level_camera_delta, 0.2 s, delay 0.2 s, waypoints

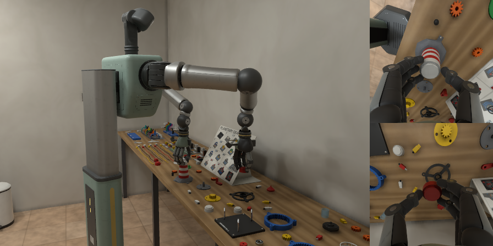R 281 441 1427, 0 100 -1, -35 0 94, 37, tips 0 -27 145, 23 20 146, 0 28 147, -23 19 146. L -10 489 1716, 0 100 0, 68 0 73, 45, tips 0 29 145, 23 -24 146, 0 -33 147, -23 -23 146. Base. Camera 602, 0 15 99, 100 1 0

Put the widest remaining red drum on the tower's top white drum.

R464499533500500500485t500506499i500499500m500490498r500500500 L500482502500500500516t500510500i500488501m500492500r500487501 B501500500
